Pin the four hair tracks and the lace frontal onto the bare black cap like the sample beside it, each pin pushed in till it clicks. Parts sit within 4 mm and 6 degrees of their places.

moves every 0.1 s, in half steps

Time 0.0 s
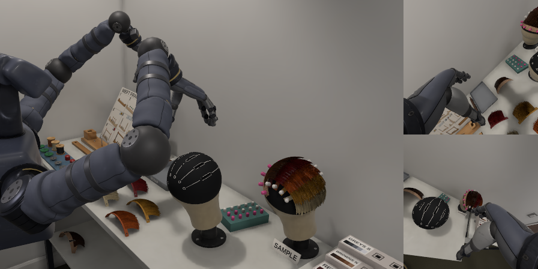C521 R493597517500600500589500545096t515488623i521606624m504606625r487607622l472604602e475581432 L456592620500600500411500455096t515512623i521394624m504394625r487393622l472396602e371590628

hold
R500496500 L500496500
R500486500e500486500 L500486500e500486500
R500472500e500472500 L500472500e500472500
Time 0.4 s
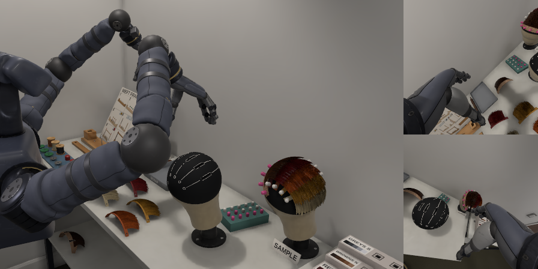C521 R493595517500600500589500545096t515488623i521606624m504606625r487607622l472604602e475580432 L456591620500600500411500455096t515512623i521394624m504394625r487393622l472396602e371589627

R498460499e500462500 L498460499e500462500
R498452499e499458502 L498452499e503456499
R498448499e499454502 L500448500e503454497
R500454500e499456502 L500454500e501456498
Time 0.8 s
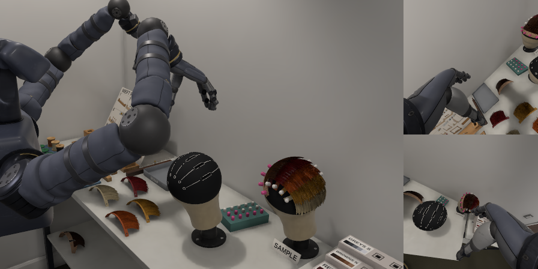C521 R493584517500600500589500545096t515488623i521606624m504606625r487607622l472604602e475571432 L456580620500600500411500455096t515512623i521394624m504394625r487393622l472396602e371580627

R500460500e500458500 L500460500e500458500
R500460500e500458500 L500460500e500460500
R500460500e500460500 L500460500e500460500
R500460500e500460500 L500460500e500460500
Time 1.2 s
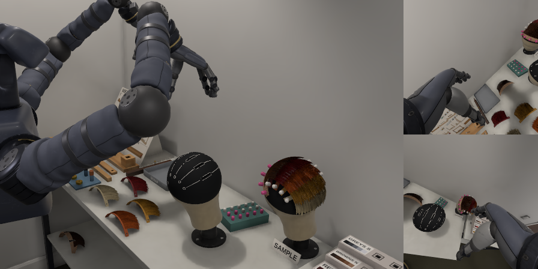C521 R493575517500600500589500545096t515488623i521606624m504606625r487607622l472604602e475562433 L456571620500600500411500455096t515512623i521394624m504394625r487393622l472396602e371571627

R500460500e500460500 L501458498e500460500
R500460500e500460500 L501460498e500460500
R500460500e500460500 L498462499e500460500
R500460500e501460498 L498462499e497462501
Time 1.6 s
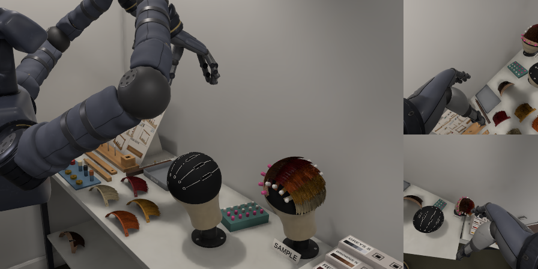C521 R493567517500600500589500545096t515488623i521606624m504606625r487607622l472604602e475554433 L456562620500600500411500455096t515512623i521394624m504394625r487393622l472396602e371562627

R500460500e501460498 L500458500e500460500
R501462498e501462498 L500462500e499460502
R501472498e501464496 L500472500e494464504
R498486499e501478496 L500486500e494480504
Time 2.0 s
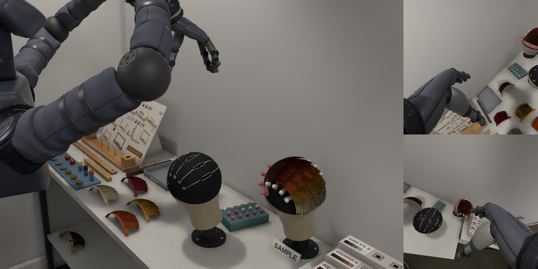C521 R493559517500600500589500545096t515488623i521606624m504606625r487607622l472604602e475545432 L456555620500600500411500455096t515512623i521394624m504394625r487393622l472396602e371554627

hold
hold
R502498501
hold
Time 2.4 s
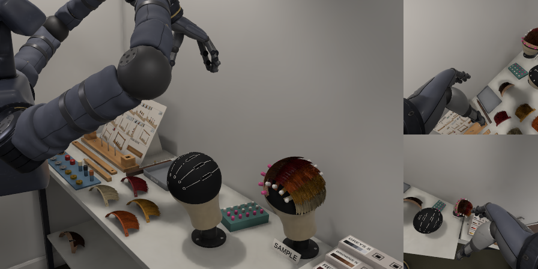C521 R493560517500600500589500545096t515488623i521606624m504606625r487607622l472604602e475544432 L456555620500600500411500455096t515512623i521394624m504394625r487393622l472396602e371553628

hold
B500500497
B500500489
B500500478
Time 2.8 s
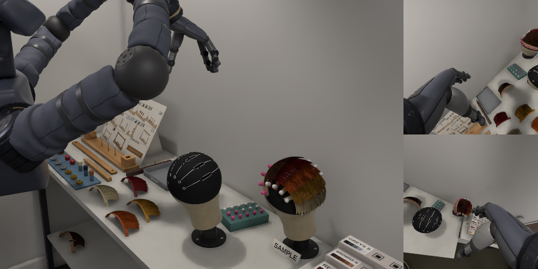C521 R493559515500600500590500543096t515488623i521606624m504606625r487607622l472604602e474544431 L458555619500600500410500457096t515512623i521394624m504394625r487393622l472396602e372553627

R501500496 B500500466
L504498495 B500500456
B500500447
B500500439
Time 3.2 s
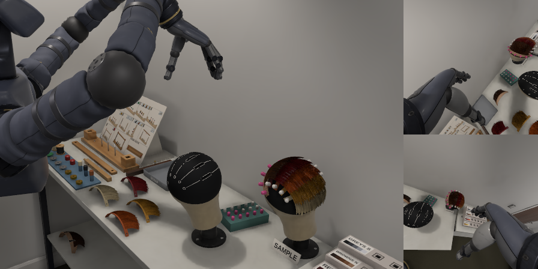C521 R495560497500600500595500530096t515488623i521606624m504606625r487607622l472604602e466544418 L475555604500600500405500470096t515512623i521394624m504394625r487393622l472396602e389553626

R499498497 L501500498 B500500433
B500500427
B500500424
L499498497 B500500421
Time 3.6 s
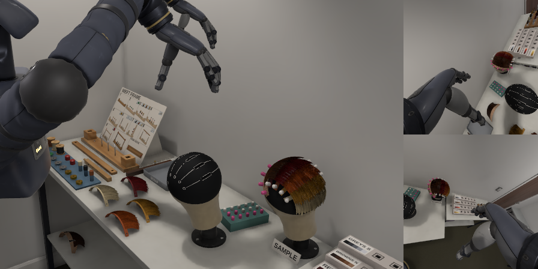C521 R492559469500600500600500508096t515488623i521606624m504606625r487607622l472604602e447544398 L496555578500600500400500491096t515512623i521394624m504394625r487393622l472396602e416553618

R499500497 L499498497 B500500420
B500500421
B500500424
B500500428
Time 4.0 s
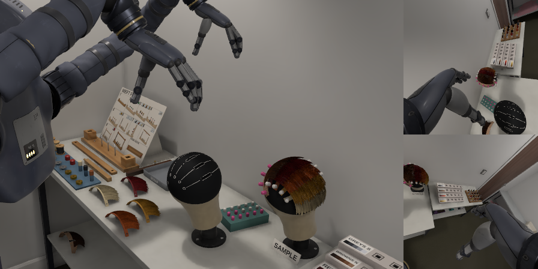C521 R482560440500600500599500485096t515488623i521606624m504606625r487607622l472604602e422544382 L512555545500600500401500515096t515512623i521394624m504394625r487393622l472396602e444553603

B500500433
B500500440
B500500449
L499500504 B500500458
